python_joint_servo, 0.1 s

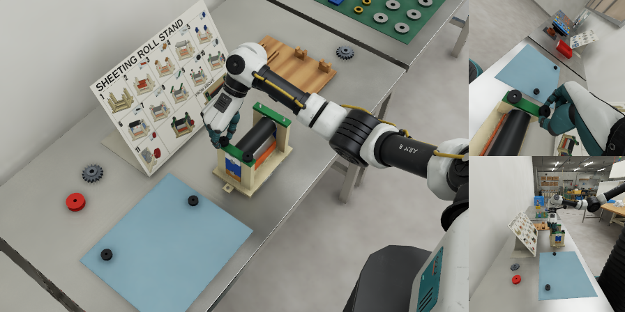R joints 38 33 61 62 -94 -74, 522 -406 150, 0 0 -100, 44 90 0, 10, tips 15 30 123, 15 67 125, 6 44 64, -10 42 57, -22 41 52. Torso joints 451. Base. Camera 246 351 1233, 18 -54 -82, -95 -31 0
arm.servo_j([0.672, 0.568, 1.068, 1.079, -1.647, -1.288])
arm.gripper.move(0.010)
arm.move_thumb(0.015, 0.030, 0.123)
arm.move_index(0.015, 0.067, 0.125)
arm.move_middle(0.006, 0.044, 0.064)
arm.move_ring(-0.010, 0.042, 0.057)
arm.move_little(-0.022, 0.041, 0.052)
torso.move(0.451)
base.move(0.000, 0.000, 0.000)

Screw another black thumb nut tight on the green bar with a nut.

arm.servo_j([0.515, 0.607, 1.292, 1.069, -1.482, -0.953])
arm.gripper.move(0.000)
arm.move_thumb(0.017, 0.046, 0.118)
arm.move_index(0.018, 0.050, 0.119)
arm.move_middle(0.006, 0.044, 0.063)
arm.move_ring(-0.010, 0.043, 0.056)
arm.move_little(-0.021, 0.041, 0.051)
